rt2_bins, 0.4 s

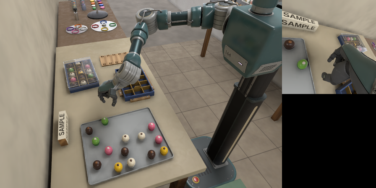R 615 -110 932, 2 -1 -100, 76 -65 2, 21, tips 15 22 124, 15 72 125, 6 44 74, -10 41 66, -22 39 60. Base. Camera 653 523 1559, -22 -70 -68, -96 29 0

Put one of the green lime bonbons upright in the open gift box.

0 149 164 111 127 127 114 198 128 128 128 128 128 128 128 128 128 128 128 128 128 128 128 128 128 128
